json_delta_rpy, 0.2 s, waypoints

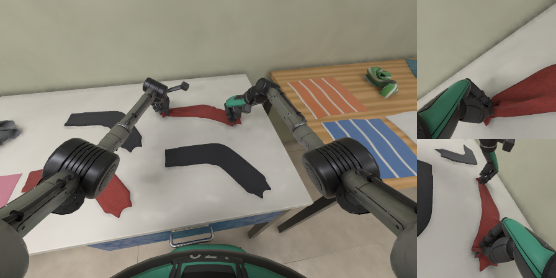R 633 -100 816, 0 0 -100, 58 82 0, 0, tips 12 39 124, 22 48 125, 1 51 126, -12 47 122, -28 49 109. L 687 192 816, 0 -1 -100, -95 -31 0, 0, tips 16 -38 125, 22 -52 126, 3 -50 125, -12 -47 122, -27 -49 109. Base. Head 0 49. Camera 102 0 1359, 61 0 -79, 0 -100 0

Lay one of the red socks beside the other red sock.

{"right": {"position": {"x": 0.2, "y": -1.1, "z": -3.8}, "rotation": {"roll": -0.1, "pitch": 0.3, "yaw": 0.0}, "thumb": {"thumb_x": 8.0, "thumb_y": 39.0, "thumb_z": -22.0}, "index": {"index_x": -3.6, "index_y": -21.1, "index_z": -11.7}, "middle": {"middle_x": 3.7, "middle_y": -12.5, "middle_z": -6.0}, "ring": {"ring_x": 0.0, "ring_y": 0.1, "ring_z": 0.1}, "little": {"little_x": 0.2, "little_y": 0.6, "little_z": 0.0}}, "left": {"position": {"x": 0.2, "y": 0.8, "z": -4.1}, "rotation": {"roll": 0.1, "pitch": 0.2, "yaw": 0.0}, "thumb": {"thumb_x": 4.7, "thumb_y": -43.0, "thumb_z": -24.0}, "index": {"index_x": -3.3, "index_y": 23.8, "index_z": -11.7}, "middle": {"middle_x": 2.1, "middle_y": 10.4, "middle_z": -5.8}, "ring": {"ring_x": 0.0, "ring_y": 0.1, "ring_z": 0.0}, "little": {"little_x": 0.0, "little_y": 0.1, "little_z": 0.0}}, "base": {"forward": 0.2, "left": -0.2, "turn_left": 0.0}}
